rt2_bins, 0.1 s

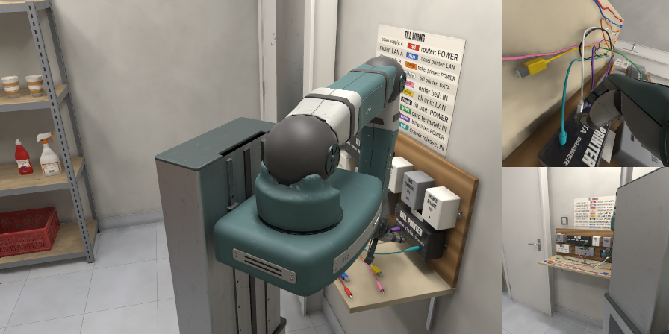R 95 534 965, 60 62 -52, -78 61 -17, 5, tips 14 33 124, 16 61 125, 7 45 63. Base. Camera 341 -522 1664, -53 74 -41, 82 57 -3

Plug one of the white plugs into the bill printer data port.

0 129 130 128 128 130 126 255 128 128 128 128 128 128 128 128 128 128 128 128
